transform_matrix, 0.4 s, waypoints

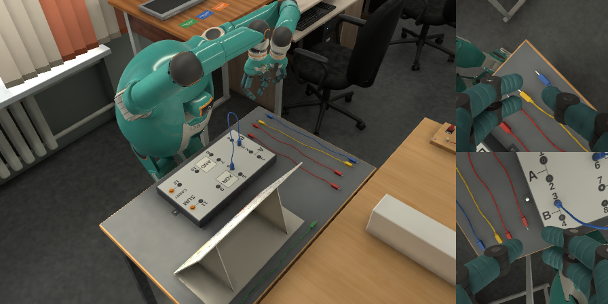R 362 65 263, -1 -5 -100, -46 -88 5, 17, tips 0 -17 145, 12 17 146, -12 17 147. L 315 253 185, -25 13 -96, 83 54 -14, 17, tips 0 18 145, 12 -16 147, -12 -17 147. Base. Camera 951 -895 1109, -43 56 -71, 82 56 -5
right matrix: 0.886 -0.464 -0.013 0.362 -0.464 -0.885 -0.048 0.065 0.010 0.049 -0.999 0.263; gripper: 0.017; thumb: 0.000 -0.017 0.145; index: 0.012 0.017 0.146; middle: -0.012 0.017 0.147
left matrix: -0.495 0.831 -0.252 0.315 0.833 0.537 0.132 0.253 0.245 -0.144 -0.959 0.185; gripper: 0.017; thumb: 0.000 0.018 0.145; index: 0.012 -0.016 0.147; middle: -0.012 -0.017 0.147
base: 0.000 0.000 0.000

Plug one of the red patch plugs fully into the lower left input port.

right matrix: 0.941 -0.317 0.115 0.371 -0.296 -0.941 -0.166 -0.017 0.161 0.123 -0.979 0.262; gripper: 0.016; middle: -0.012 0.016 0.147
left matrix: -0.629 0.554 -0.546 0.347 0.600 0.792 0.112 0.172 0.494 -0.258 -0.830 0.139; gripper: 0.018; thumb: 0.000 0.018 0.146; index: 0.012 -0.017 0.147
